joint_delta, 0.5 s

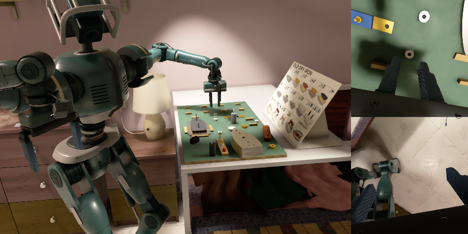R joints 10 107 11 123 -65 97 -145, 307 -370 275, 0 0 -100, 0 -100 0, 110. L joints 90 112 -100 106 -93 80 -60, 245 575 77, 0 0 -100, -81 -59 0, 29. Torso joints 387. Base. Camera 901 -714 603, -53 76 -38, 83 56 -6

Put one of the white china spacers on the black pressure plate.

L484488464489494449503500
